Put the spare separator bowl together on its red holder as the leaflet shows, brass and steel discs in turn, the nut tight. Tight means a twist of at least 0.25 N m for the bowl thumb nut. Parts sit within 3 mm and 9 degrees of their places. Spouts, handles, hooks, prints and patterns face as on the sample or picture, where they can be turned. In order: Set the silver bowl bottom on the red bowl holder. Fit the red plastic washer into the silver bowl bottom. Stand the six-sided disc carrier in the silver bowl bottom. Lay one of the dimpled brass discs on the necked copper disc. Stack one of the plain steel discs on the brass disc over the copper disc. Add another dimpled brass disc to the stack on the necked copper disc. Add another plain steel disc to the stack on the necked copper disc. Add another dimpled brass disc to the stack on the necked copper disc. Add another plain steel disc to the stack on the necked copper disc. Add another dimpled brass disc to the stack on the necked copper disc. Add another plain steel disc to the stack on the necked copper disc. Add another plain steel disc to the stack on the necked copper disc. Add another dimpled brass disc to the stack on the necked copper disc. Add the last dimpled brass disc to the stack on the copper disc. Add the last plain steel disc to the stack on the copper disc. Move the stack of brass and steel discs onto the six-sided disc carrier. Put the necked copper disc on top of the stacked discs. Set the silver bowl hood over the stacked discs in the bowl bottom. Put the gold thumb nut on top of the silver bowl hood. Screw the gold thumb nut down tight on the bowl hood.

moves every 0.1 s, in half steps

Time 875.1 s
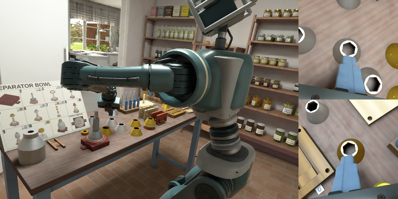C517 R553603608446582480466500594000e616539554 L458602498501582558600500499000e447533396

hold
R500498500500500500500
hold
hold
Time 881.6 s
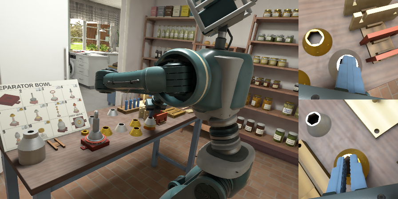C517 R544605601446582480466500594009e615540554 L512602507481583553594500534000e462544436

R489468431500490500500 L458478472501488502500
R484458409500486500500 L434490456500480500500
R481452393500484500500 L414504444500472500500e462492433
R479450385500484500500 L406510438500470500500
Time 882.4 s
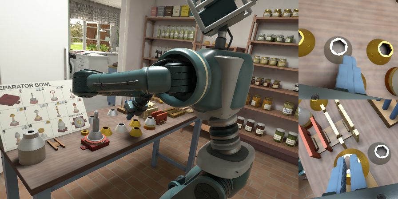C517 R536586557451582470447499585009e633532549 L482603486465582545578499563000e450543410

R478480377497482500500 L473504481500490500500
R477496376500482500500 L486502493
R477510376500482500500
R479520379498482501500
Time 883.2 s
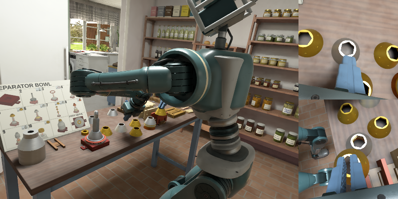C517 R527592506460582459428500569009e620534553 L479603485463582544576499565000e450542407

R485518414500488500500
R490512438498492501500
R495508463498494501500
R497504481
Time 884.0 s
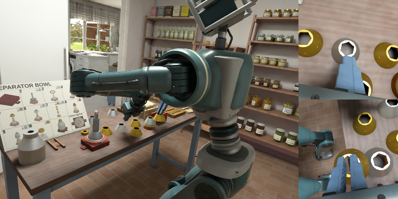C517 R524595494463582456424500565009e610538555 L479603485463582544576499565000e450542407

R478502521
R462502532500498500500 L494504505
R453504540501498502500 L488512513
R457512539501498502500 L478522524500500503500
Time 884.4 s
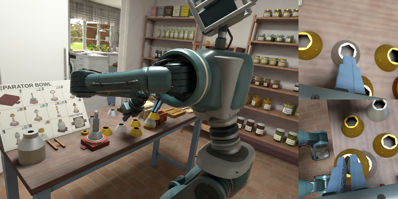C517 R516596501463582456423499564009e605538555 L477605486463582544576500565000e450542407

R469526529 L472528529
R483534517 L475530526
R494536505 L483528517
R500530500 L494524508
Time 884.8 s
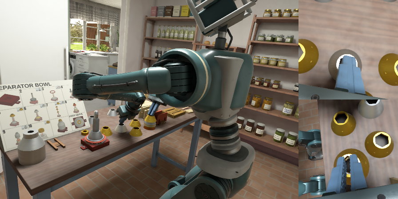C517 R513602504463582456423499564009e602541555 L473611491462582543576501565000e451545409

R502520499 L500518503
R501510502 L501510502500502500500
hold
hold
hold
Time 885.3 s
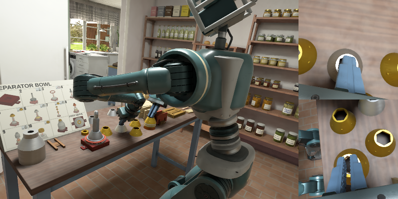C517 R513605504463582456423499564009e602543555 L473612491463582544576501564000e451546409

R500500500500500500495 L499500498500500500511
hold
L500500500
hold
hold
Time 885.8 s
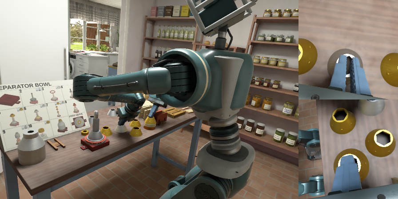C517 R513605504463582456423499564000e602543555 L473612491463582544576501564009e451546409

hold
R500486500e498490501 L500488500
R495474504500504500500e500482503 L503476500
R477468522500520500500e497484503 L514458507500506500500
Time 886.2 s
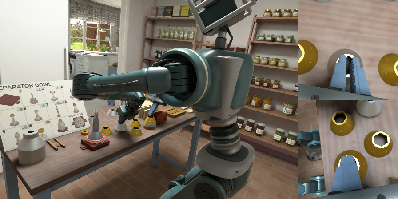C517 R513601505462582457425499566000e602541555 L473609491463582544577501564009e451545409

R456470544500540500500e494488502 L532446513500514500500
R438476566500556500500e486488502 L560442528500526500500e499466530
R430484575500566500500e476490502 L583446537500536500500e506468545
R428488579500570500500e469496500 L586454537500538500500e510474546
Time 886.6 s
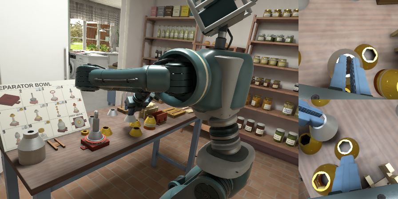C517 R499597519448582476458500591000e599538555 L487598497473582550588501547009e451539415

R431490579498570501500e462500498 L573462530500532500500e509476539
R432488578500568500500 L551474520500524500500
R433488579500568500500 L532486513500514500500
R432486581501570502500 L514492507500506500500
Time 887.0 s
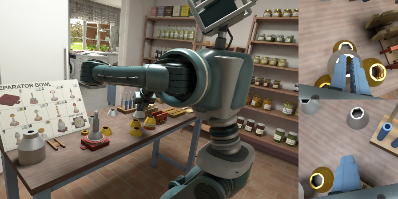C517 R485594535443582504506500600000e589539555 L497593501480582554594501533009e453535422

R435490578501570502500
R438492573500566500500
R446496566500560500500
R462498551500546500500
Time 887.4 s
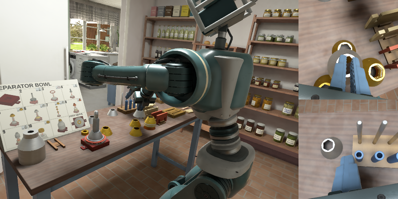C517 R473593550450582528549500587000e575540551 L497593502480582554594501533009e453535422

R477500532500528500500
R489500515500514500500
hold
R500500500
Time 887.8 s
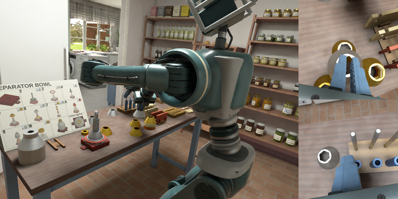C517 R471593553453582533557500582000e570540549 L497593502480582554594501533009e453535422

hold
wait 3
R502500499e498490501
Re498490501
hold
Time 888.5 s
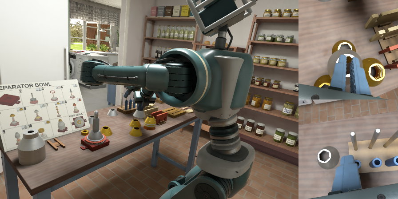C517 R471593553453582533557500582000e570539549 L497593501480582554594501533009e453535422

hold
L510500502
L522500508
L538500515
L552502519502500499500
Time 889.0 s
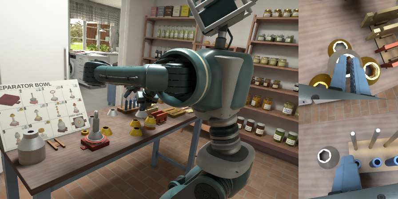C517 R471593553453582533557500582000e570539549 L501593503480582554594501533009e455536426

L559504521
L556506521
L541518515
L522528508
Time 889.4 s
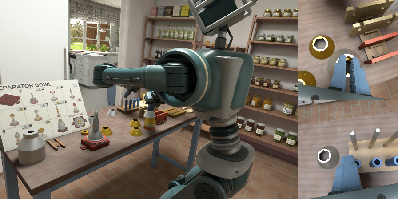C517 R471593553453582533557500582000e570539549 L512595507481582554594500533009e461539435

L510534502e511516509
L501530502e505510503
L500524500
L500516500
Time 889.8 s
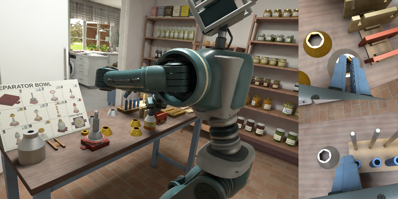C517 R471593553453582533557500582000e570539549 L513601508481582554594500533009e463542437

L502510499
hold
hold
L500498500500500500495
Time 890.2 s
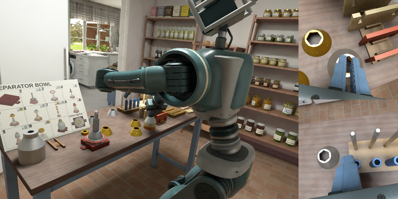C517 R471593553453582533557500582000e570539549 L513603507481582554594500533009e463543436

hold
hold
hold
hold
hold
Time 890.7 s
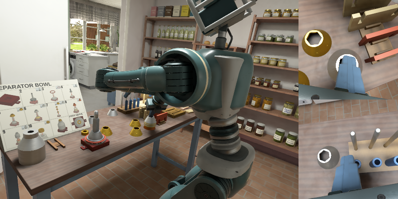C517 R471593553453582533557500582000e570539549 L513602507481582554594500533000e463543436

R494502492 L498488501
R486506483 L493476498500502500500
R476520468 L467476491500508500500
R467534457 L439486483500516500500
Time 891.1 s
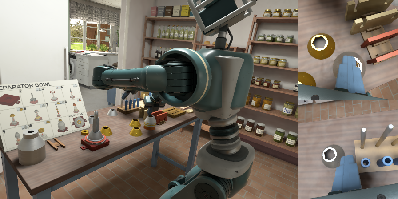C517 R467596548453582533557500582000e567540547 L509598506483582555596500530000e460541434

R462542451 L421506480500522500500
R463540453 L425524479499522498500
R473532465 L443526485499516498500
R484520477 L464520491500510500500e486496465
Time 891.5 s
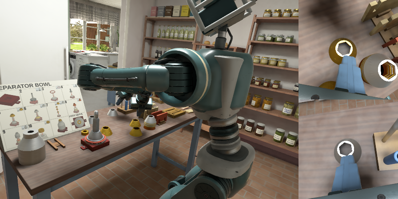C517 R460603540453582533557500582000e558545541 L495602503491582557599500516000e452538418

R494508492 L485510494500506500500e493496482
Le498498494
R500500500
hold
R498500501 L500500503
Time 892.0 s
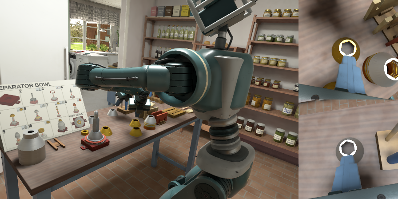C517 R460604539453582533557500582000e557546541 L494603502492582557599500515000e451538416

R494504505 L498504510
R485512510 L497512518
R473522518 L494522534500498500500
R464528522500502500500 L494528542
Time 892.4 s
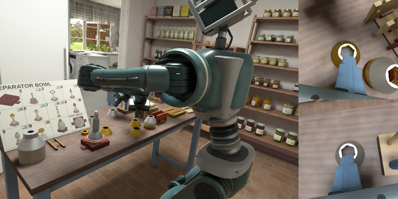C517 R457606541453582533557500582000e555547539 L493605506492582557599500515000e453539419

R469530519 L494528536e514512530
R479528512 L495526525e510512518
R491524508 L497522513501498502500e506510510
R497518503 L500520503
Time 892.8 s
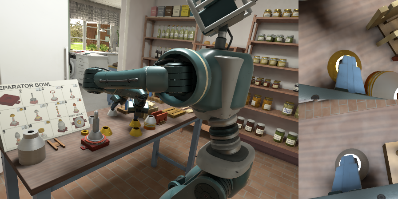C517 R452612544454582533558500582000e550550534 L492611512491582557599500516000e455542424

R500510500
R500504500501500502511 L502504499500500500511
L500500500
hold
